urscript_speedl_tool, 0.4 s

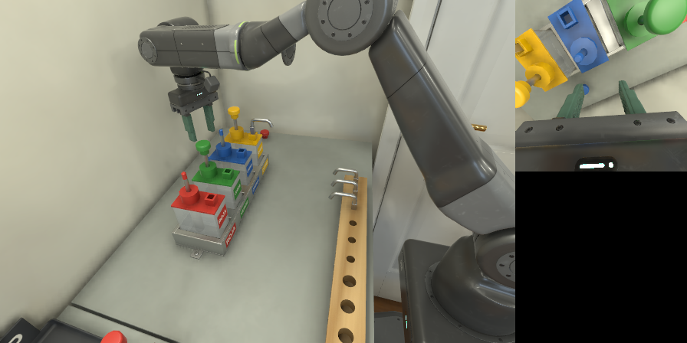R -170 333 623, 0 100 0, -65 0 -76, 52. Base. Camera 516, -4 61 79, 100 7 0

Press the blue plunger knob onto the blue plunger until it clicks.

speedl(in_tool([-0.125, -0.094, 0.158, 0.00, 0.00, 0.00]), a=5)
rq_move(134)
set_base([0.000, 0.000, 0.000])
